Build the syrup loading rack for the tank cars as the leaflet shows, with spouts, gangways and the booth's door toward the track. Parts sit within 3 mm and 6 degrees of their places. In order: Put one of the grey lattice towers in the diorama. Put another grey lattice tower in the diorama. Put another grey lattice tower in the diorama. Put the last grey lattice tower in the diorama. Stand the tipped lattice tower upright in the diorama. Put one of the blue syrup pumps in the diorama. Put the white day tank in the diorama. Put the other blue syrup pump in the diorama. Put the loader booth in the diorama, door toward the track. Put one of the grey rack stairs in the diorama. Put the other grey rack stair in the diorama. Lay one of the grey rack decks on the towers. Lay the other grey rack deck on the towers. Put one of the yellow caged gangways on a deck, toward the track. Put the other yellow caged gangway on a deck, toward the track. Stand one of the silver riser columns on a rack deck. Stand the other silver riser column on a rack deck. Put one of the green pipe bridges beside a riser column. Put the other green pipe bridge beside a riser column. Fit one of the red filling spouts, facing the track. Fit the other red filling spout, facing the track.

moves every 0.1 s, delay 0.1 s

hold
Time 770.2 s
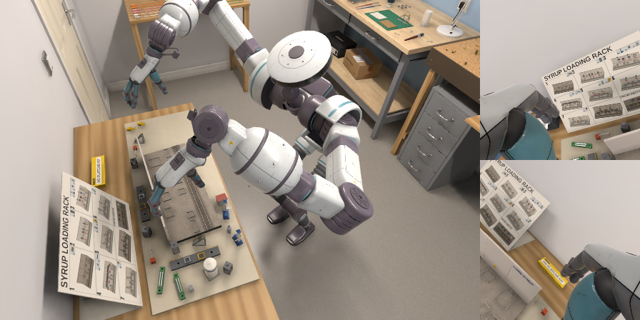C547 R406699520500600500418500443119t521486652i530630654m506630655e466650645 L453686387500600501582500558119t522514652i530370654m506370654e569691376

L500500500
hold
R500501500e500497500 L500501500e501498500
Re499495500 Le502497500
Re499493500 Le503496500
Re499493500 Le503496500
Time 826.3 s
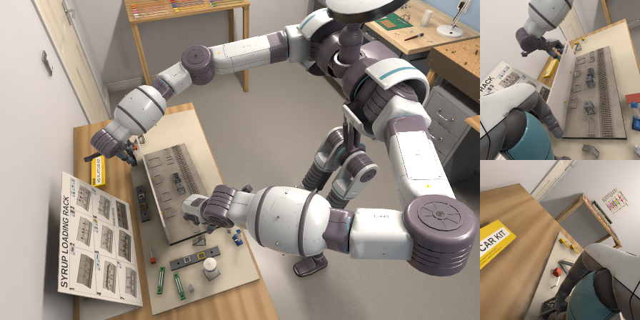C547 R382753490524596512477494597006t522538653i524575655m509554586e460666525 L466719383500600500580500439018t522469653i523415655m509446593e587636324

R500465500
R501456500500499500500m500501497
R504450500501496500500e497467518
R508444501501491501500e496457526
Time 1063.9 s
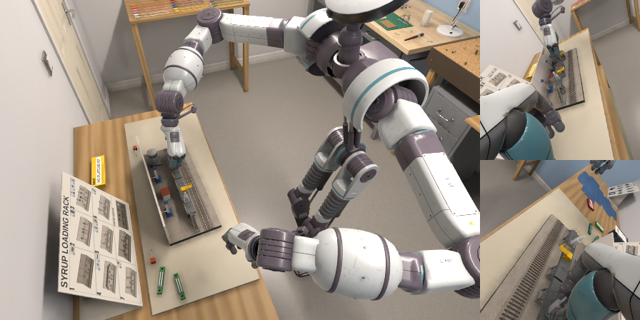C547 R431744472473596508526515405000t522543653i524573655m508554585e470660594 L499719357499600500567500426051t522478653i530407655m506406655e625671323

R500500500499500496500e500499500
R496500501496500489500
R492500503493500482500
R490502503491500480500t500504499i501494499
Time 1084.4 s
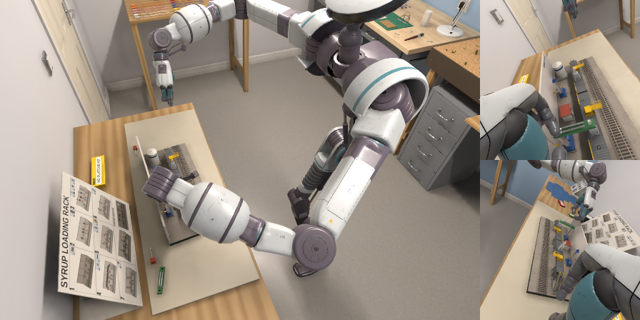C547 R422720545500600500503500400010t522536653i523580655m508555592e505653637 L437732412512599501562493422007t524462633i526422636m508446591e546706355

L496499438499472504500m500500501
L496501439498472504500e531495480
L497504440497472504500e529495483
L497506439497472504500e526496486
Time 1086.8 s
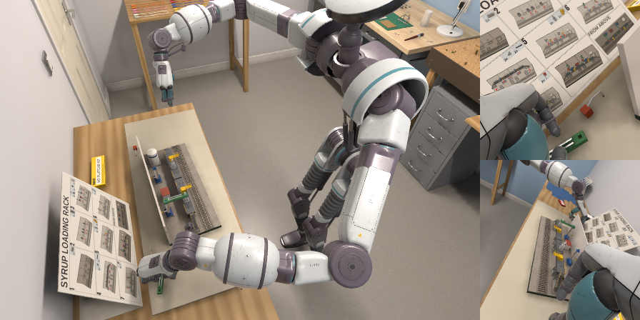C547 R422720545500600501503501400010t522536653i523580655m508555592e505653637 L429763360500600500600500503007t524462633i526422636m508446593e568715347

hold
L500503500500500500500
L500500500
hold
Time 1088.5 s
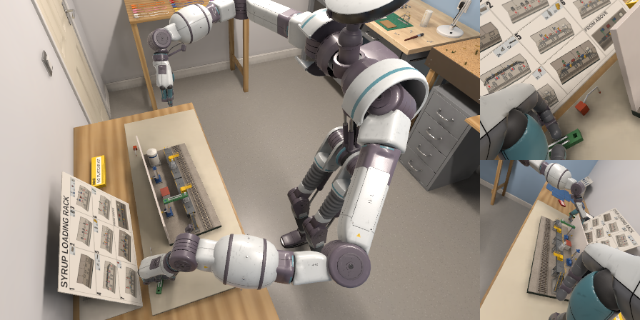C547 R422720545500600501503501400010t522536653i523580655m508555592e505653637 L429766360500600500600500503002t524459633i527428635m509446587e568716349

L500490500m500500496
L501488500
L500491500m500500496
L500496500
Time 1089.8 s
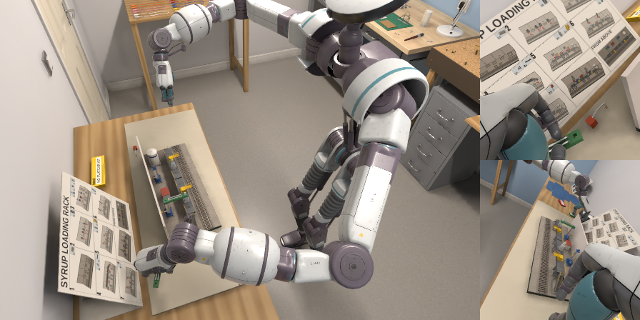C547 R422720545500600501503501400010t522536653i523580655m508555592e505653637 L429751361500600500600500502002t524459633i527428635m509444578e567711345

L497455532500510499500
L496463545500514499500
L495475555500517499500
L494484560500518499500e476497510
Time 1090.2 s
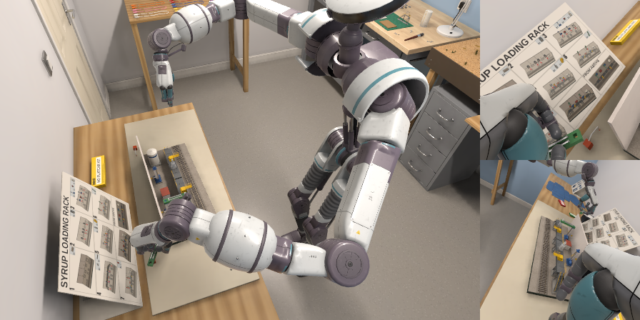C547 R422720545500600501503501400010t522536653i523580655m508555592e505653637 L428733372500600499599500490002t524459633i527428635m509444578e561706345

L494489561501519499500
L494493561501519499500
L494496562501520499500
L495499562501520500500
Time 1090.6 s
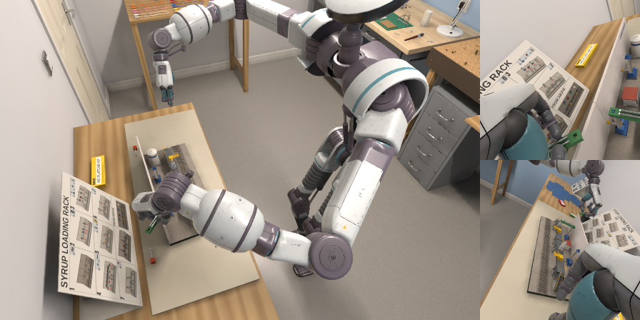C547 R422720545500600501503501400010t522536653i523580655m508555592e505653637 L426728397501600499593499464002t524459633i527428635m509444578e551705350

L494500563501520500500
L494501562501519499500
L494502562500519499500
L495503561500519499500
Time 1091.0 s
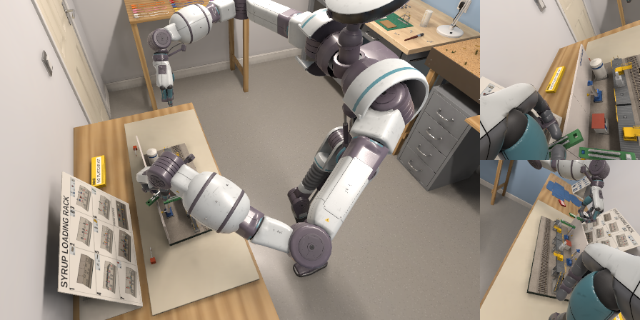C547 R422720545500600501503501400010t522536653i523580655m508555592e505653637 L425728422501600499580498440002t524459633i527428635m509444578e540707360

L495503559500518500500
L495504555501517500500e474499527
L496505550501515500500
L496504545500514500500
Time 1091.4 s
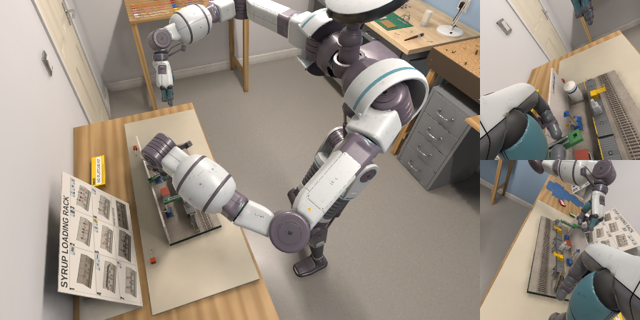C547 R422720545500600501503501400010t522536653i523580655m508555592e505653637 L423729446502600498562498422002t524459633i527428635m509444578e529708371

L497506541500513500500
L497508536500511500500
L497510528501509500500
L498514520501506500500
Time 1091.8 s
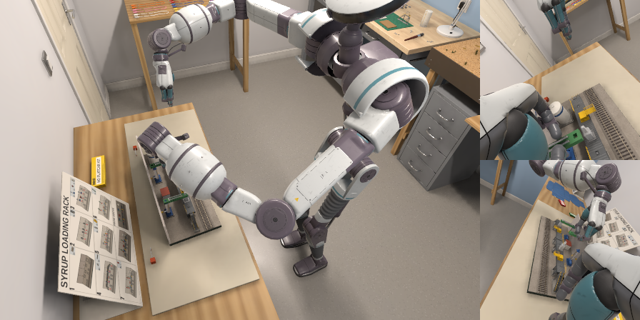C547 R422720545500600501503501400010t522536653i523580655m508555592e505653637 L422732462501600498547498412002t524459633i527428635m509444578e521708382

L500513511500503500500
L500508505500501500500
hold
hold
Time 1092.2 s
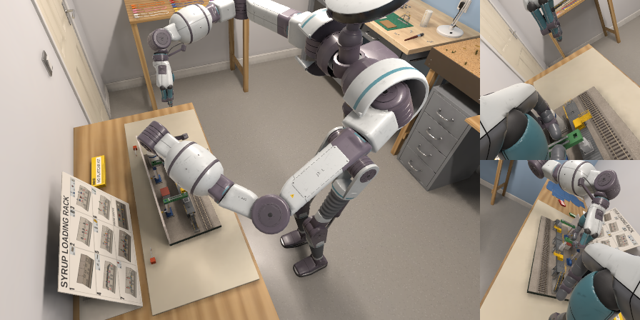C547 R422720545500600501503501400010t522536653i523580655m508555592e505653637 L422736468501600498542498409002t524459633i527428635m509444578e519709386

hold
L500501499
L499502499499500501500
hold
L500501500
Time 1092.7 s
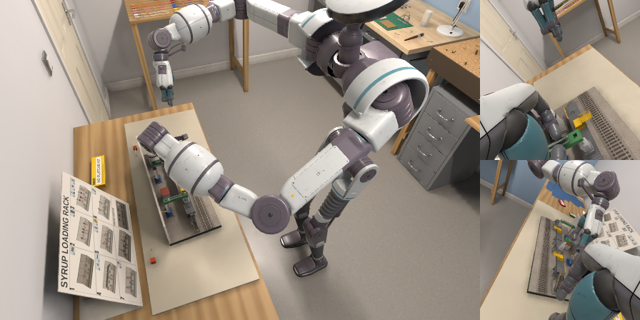C547 R422720545500600501503501400010t522536653i523580655m508555592e505653637 L421737468501600498542498409002t524459633i527428635m509444578e520709386

L500502501
L500503501t501493497i500505499
L500504501
L500504500
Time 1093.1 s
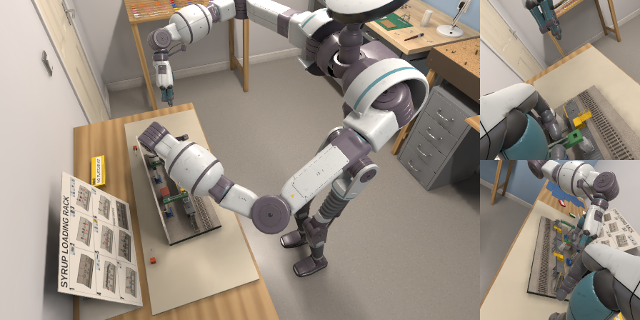C547 R422720545500600501503501400010t522536653i523580655m508555592e505653637 L421737468501600498542497409002t524459633i527428636m509444578e520710386

L500504499
hold
L500500500
hold
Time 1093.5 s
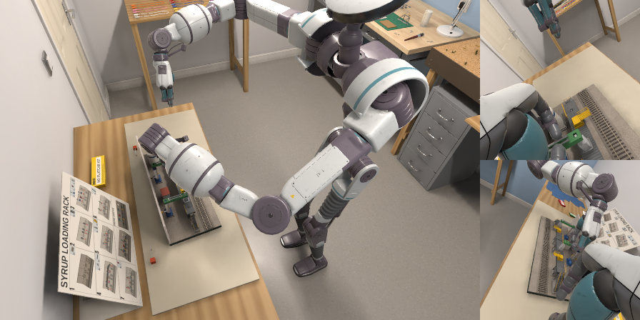C547 R422720545500600501503501400010t522536653i523580655m508555592e505653637 L421739468501600497542497409002t524458633i527428637m509444578e520710386

hold
Li501506496
L500501499503500502500
L500502499508501504500
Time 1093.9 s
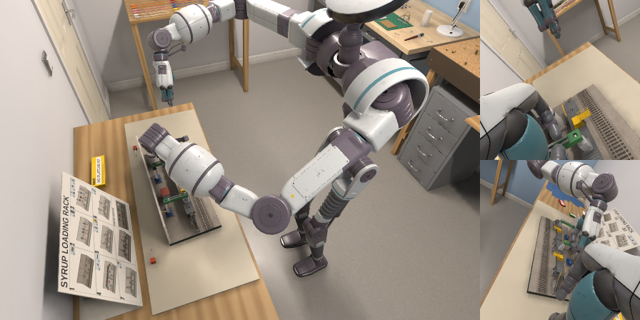C547 R422720545500600501503501400010t522536653i523580655m508555592e505653637 L421739468501600497542497409002t524458633i527428637m509444578e520710386

L501503498510501505500
L501503498
L500503499
L499504501
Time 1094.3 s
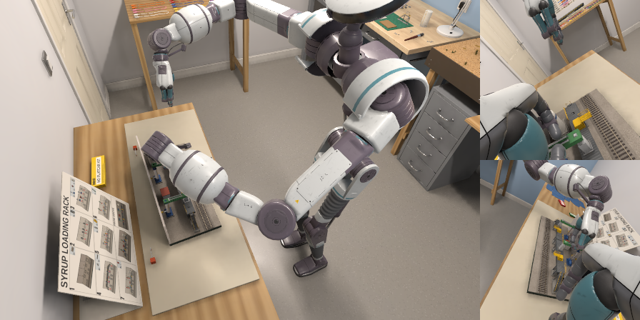C547 R422720544500600501503501400010t522536653i523580655m508555592e505653637 L421740468496600507541509409002t524458633i527428636m509444578e525715384

L500505501
L500505500
L500504499
hold
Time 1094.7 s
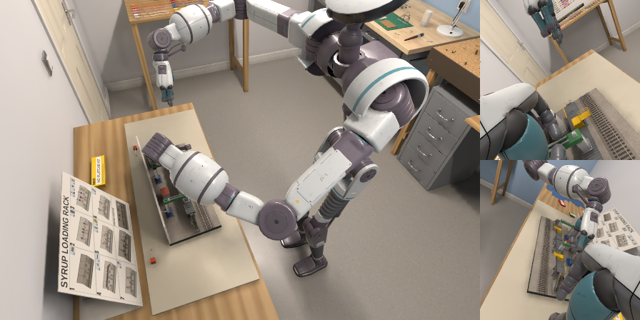C547 R422720545500600501503501400010t522536653i523580655m508555592e505653637 L421741468496600507541509409002t524458633i527428636m509444578e525716385

L500500500
hold
hold
hold
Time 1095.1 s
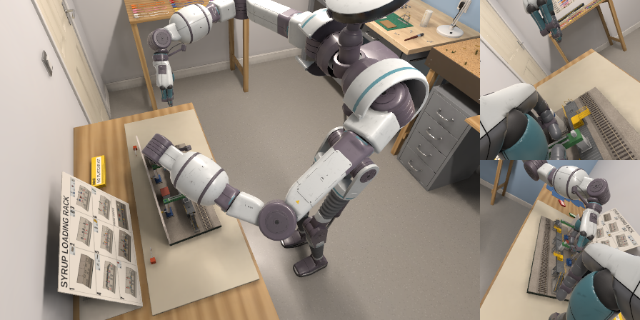C547 R422720545500600501503501400010t522536653i523580655m508555592e505653637 L421742468496600507541509409002t524458633i527428636m509444578e525716385

hold
R495505498500504500500t500498500i500502500 L500501500t501495498i501505498
R490510495499509500500t500497500i499503500 L500503500t500498499i500502499
R485514492499514500500 Lt500501500i500499500
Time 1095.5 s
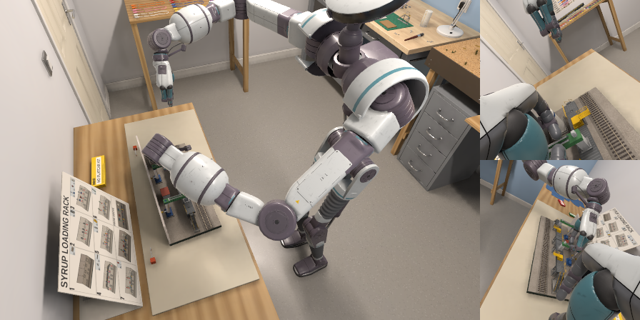C547 R422721544500600501501501400011t522536653i523580655m508555592e505653637 L421742468496600507541509409002t524458633i527428636m509444578e525716385

R481515491499517500500
R477518489499521500500 Lt500501500i500498500
R475522488499524501500 L500499499t500502500i499497500m500501502
R472524486499527501500 L501491499t500503500i499495499m500501507
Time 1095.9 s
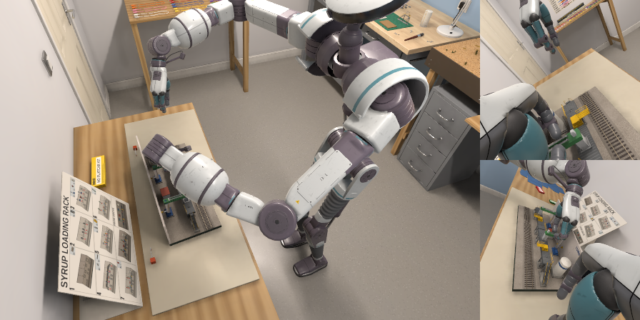C547 R414727541501600500478500402015t521534653i523582655m508555593e503655635 L421742468496600507541509409003t524459633i527426636m509444578e525716385

R469525485499529502500e488500489 L502482496500499500500t500502500m500502509
R468525484499531502500e485498486 L507478487500498500500i500498500m500501509
R468525484499531502500 L513481476500496500500m500500507
R470526484499529502500 L519486465500494499500m500499505
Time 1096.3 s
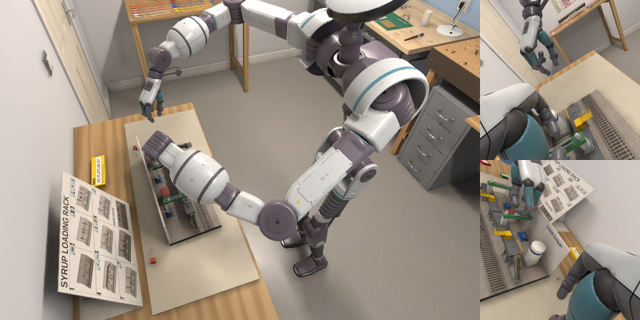C547 R402737536500600499443499418015t521533653i523583655m508555593e498656630 L422737466495600507542508410007t524461633i526422635m509447587e525714383

R471524484500528503500 L523489457499493499500
R472522485500526503500 L526492451499492499500e532496462
R474520486500525503500 L529495448499492498500m500500501
R476519488500522503500 L529496446499491498500
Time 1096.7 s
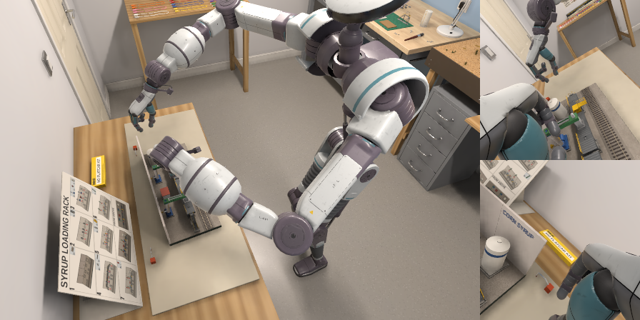C547 R390747530499600498416498446015t521533653i523583655m508555593e490658622 L430732450495600505550507414007t524461633i526422636m509446592e536713369

R478517489500520503500 L529497447499491498500
R481515491500518502500e485510479 L529497447499491498500
R484513492500516502500 L530498447499492498500
R489507496500510501500 L529497446499491498500
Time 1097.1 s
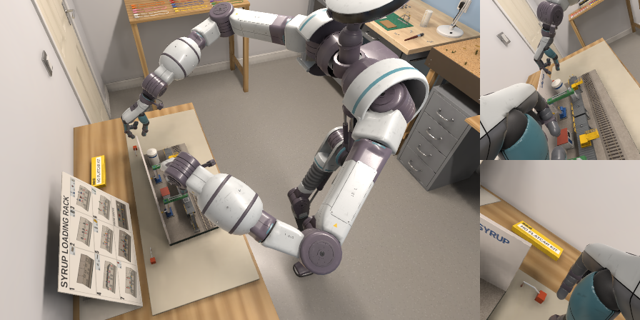C547 R381754525496600498404496471015t521533653i523583655m508555593e483663614 L442730428496600504561505421007t524462633i526422636m509446593e552712354

R496503498 L529497447499491498500
L528496449499492498500
L527496452499492498500
L524495455499493499500
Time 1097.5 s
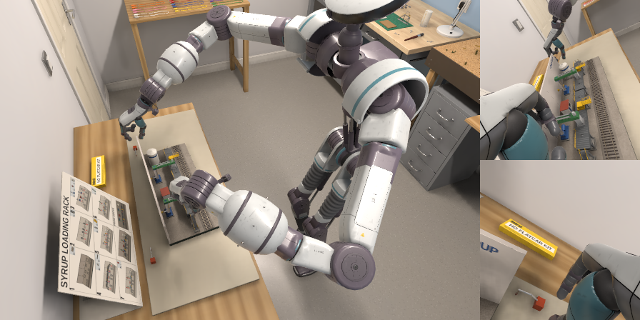C547 R379756524495600499402495479015t521533653i523583655m508555593e481664611 L453729406498600502570503429007t524462633i526422636m509446593e569708343

R499500500 L522494458499493499500
L519492464499494498500e528482484
L516487470499495498500
L511480480499497499500
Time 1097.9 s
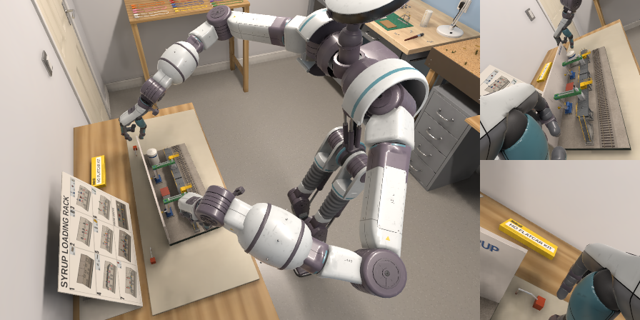C547 R379756524495600499402495479015t521533653i523583655m508555593e481664611 L462727389499600501577501436007t524462633i526422636m509446593e583702335

L506478489
L502484496500499500500
hold
hold
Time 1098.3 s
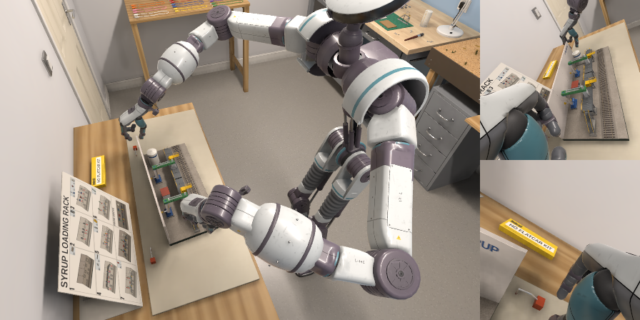C547 R379756524495600499402495479015t521533653i523583655m508555593e481664611 L465719383499600500579501438007t524462633i526422636m509446593e586697332

hold
hold
R498503491
R497508483501501500500
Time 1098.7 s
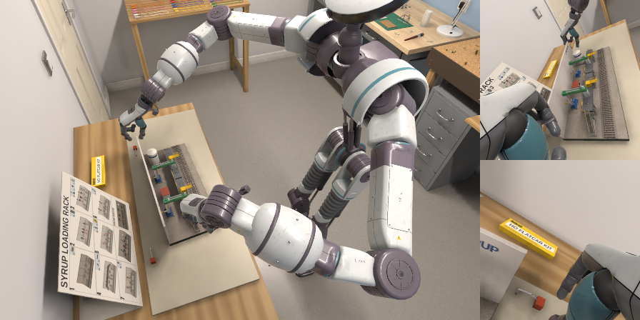C547 R379756524495600499402495479015t521533653i523583655m508555593e481664611 L465719383499600500579500439007t524462633i526422636m509446593e586697332

R496513480
R497515486
R498514493
R500512498
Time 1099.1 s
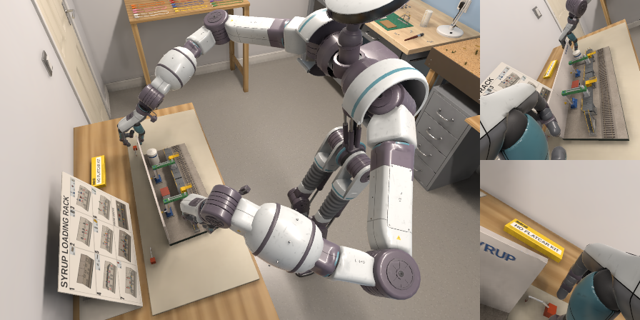C547 R377760518496600500402496480015t521533653i523583655m508555593e477667605 L465719383500600500579500439007t524462633i526422636m509446593e586697332

R500508501
L500500500
hold
hold
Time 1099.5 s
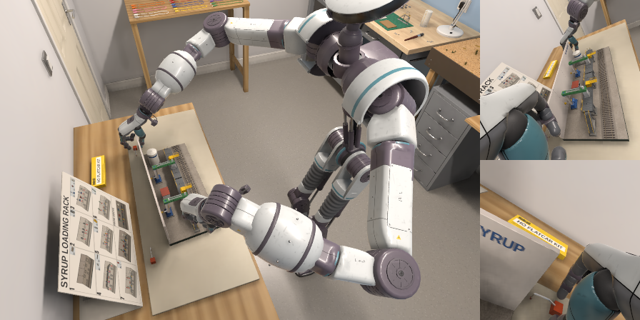C547 R377764518495600500402495480015t521533653i523583655m508555593e477669604 L465719384499600500579500439007t524462633i526422636m509446593e586697332

hold
Rt500504500i501496500
R500500500499499500500t500505500i501495500
Rt500505500i501495500
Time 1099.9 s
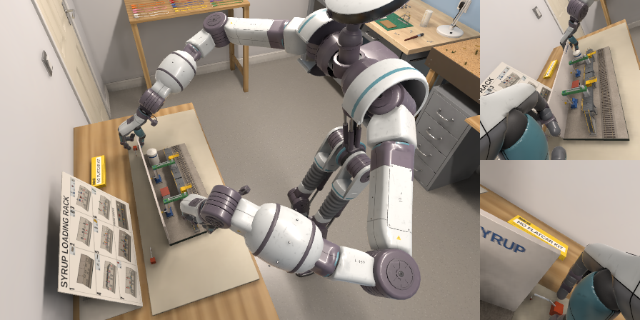C547 R377763518495600500402495480014t522534653i523582655m508555593e477669604 L465719383500600500579500439007t524462633i526422636m509446593e586697332

Rt500504500i500495500
R500500499t500504500i500495500
Rt500504500i501495500
Rt500504500i501494500
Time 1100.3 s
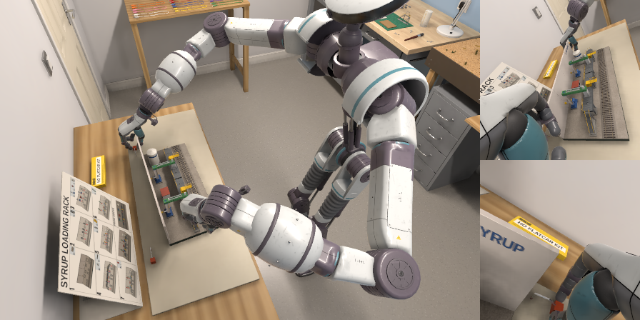C547 R377764518495600499402495479005t522540653i524575655m508555593e477669604 L465719383500600500579500439007t524462633i526422636m509446593e586697332

Rt500502499i500497499
R500497500t500503499i500496498m500500496
R500494500e499494500
R500489500t501506499i501495499m500500496
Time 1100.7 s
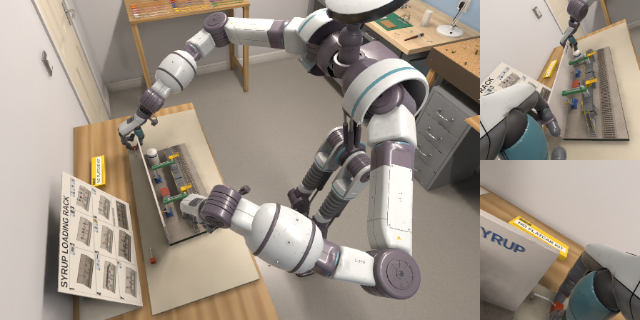C547 R377763517495600499402495479003t522540653i524573655m508555592e477669604 L465719383500600500579500439007t524462633i526422636m509446593e586697332

R500487500m500500496
R501492501
hold
hold
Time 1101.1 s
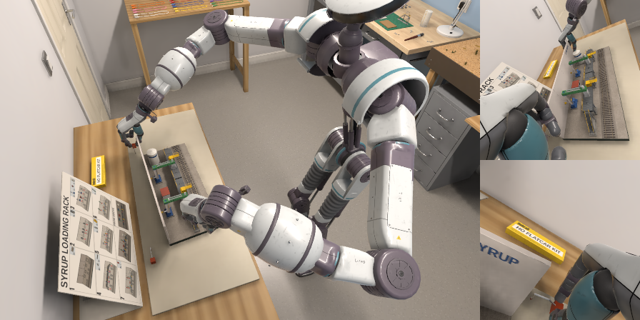C547 R377759517495600499402495479003t522541653i524573655m509555586e477667605 L465719383500600500579500439007t524462633i526422636m509446593e586697332

hold
R500488499
R500474499t500505499m500500499
R500460499e502482507
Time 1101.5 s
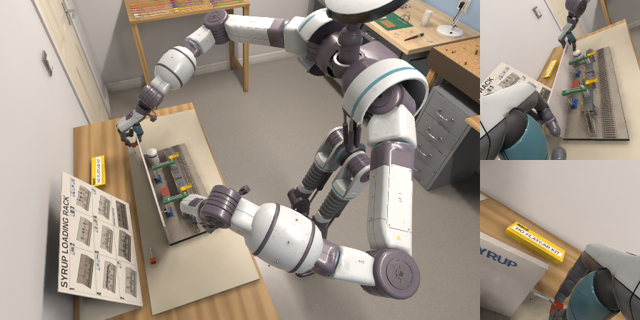C547 R377756517495600499402495479003t522541653i524573655m509555586e477666605 L465719383500600500579500439007t524462633i526422636m509446593e586697332

R502457500501499500500e502479507
R505450497501496500500e503477508
R508446493500493500500e505477510
R516449486500485499500
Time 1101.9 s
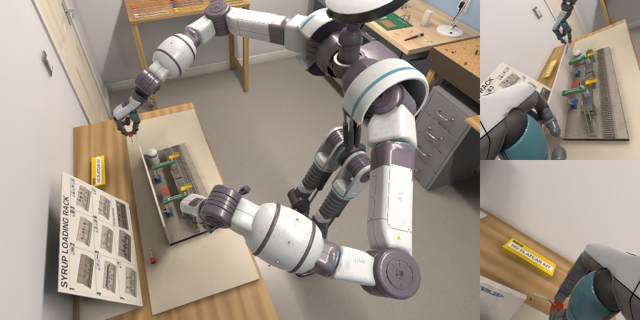C547 R378738516495600499403495476003t521541654i524573655m509555585e479659608 L465719383499600500579500439007t524462633i526422636m509446593e586697332

R525458479500477499500
R532473474500472499500
R534485473500470499500
R535497471500468499500e501498501
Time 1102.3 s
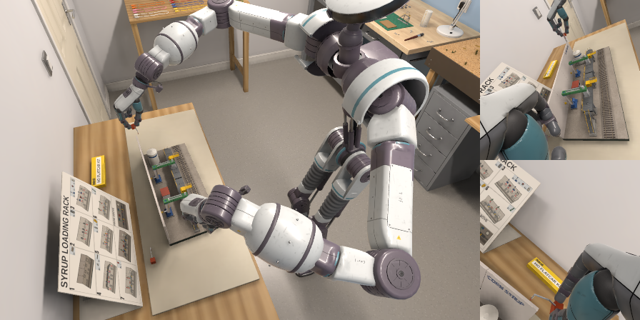C547 R388723508495600498415495448003t521541653i524573655m509555585e481652612 L465719383499600500579501439007t524462633i526422636m509446593e586697332

R534501471499468499500e498500497
R535505470499468499500
R536508471500469498500
R535509471500469499500
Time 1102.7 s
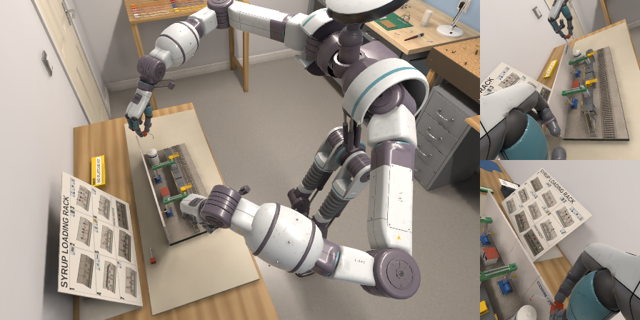C547 R402723496497600497445495416003t521541653i524573655m509555585e481652612 L465719383500600500579500439007t524462633i526422636m509446593e586697332

R534509472499469499500
R532511473499471498500e490513483
R530511475500473498500t502505499
R527510477500476499500
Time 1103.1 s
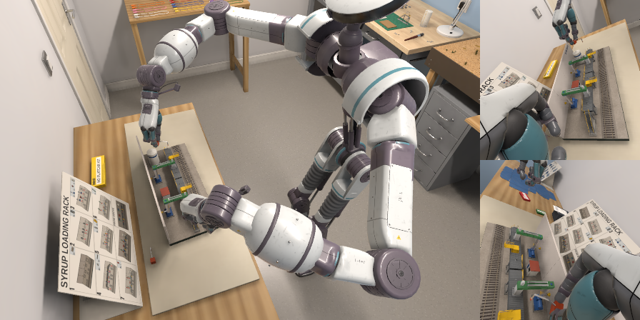C547 R415727485499600496483496402003t521541653i524573655m509555585e478657607 L465719383500600500579500439007t524462633i526422636m509446593e586697332

R525511479500478499500
R522509482500480499500
R519509484500482499500
R516509487500485499500e492506484
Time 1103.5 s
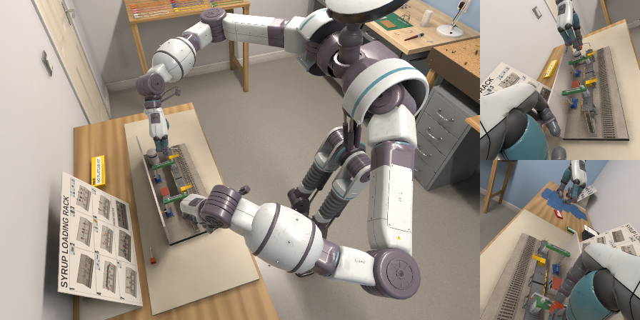C547 R424730476501600496513496401003t522541654i524573655m509555585e474662600 L465719383500600500579500439007t524462633i526422636m509446593e586697332

R513509489500488499500
R508505493
hold
R500500501500500500500
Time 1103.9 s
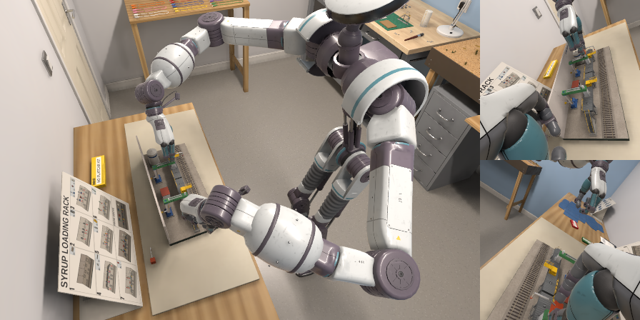C547 R429733472502600496526495404003t522541654i524573655m509555585e471664595 L465719383500600500579500439007t524462633i526422636m509446593e586697332

R500500501
hold
R500501500
R500502501501499500500
R500502502501498500500
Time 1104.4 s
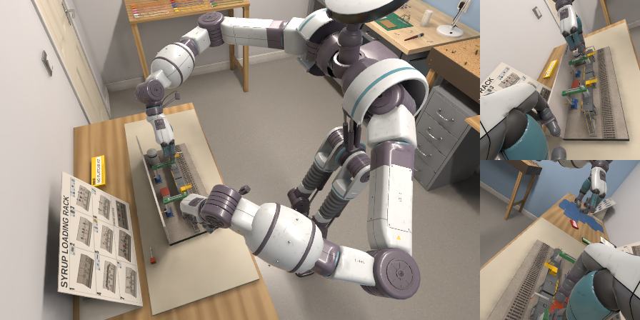C547 R429733473502600496526495404003t522541654i524573655m509555585e471664595 L465719383500600500579500439007t524462633i526422636m509446593e586697332

R500501501
R500502500
R500504499
R500505499
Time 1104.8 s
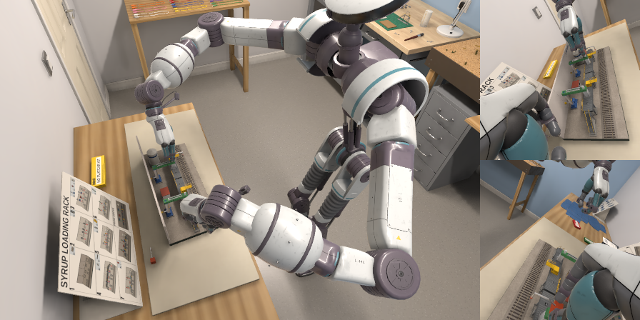C547 R429734473502600497528496404003t522541654i524573655m509555585e471664594 L465719383500600500579500439007t524462633i526422636m509446593e586697332

R500506500
R500505500
hold
hold
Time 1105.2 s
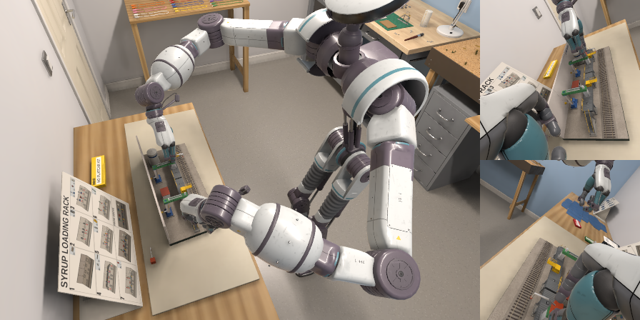C547 R429736473502600497528496404003t522541654i524573655m509555585e471666594 L465719383500600500579500439007t524462633i526422636m509446593e586697332

hold
Lt500501501i499499502
Lt501508510i497488512
Lt501526519i496469518
Lt498543517i496457513
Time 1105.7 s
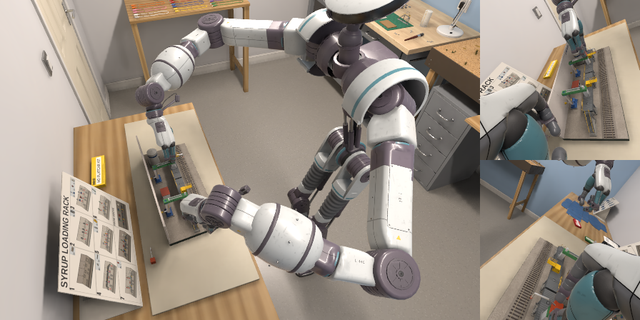C547 R429736473502600497528496404003t522541654i524573655m509555585e471666594 L465719383500600500579500439011t524464636i525418641m509446593e586697332

Lt499538509i499465504
Lt498526500i500484499
Lt499511498i501494499
Li500497499
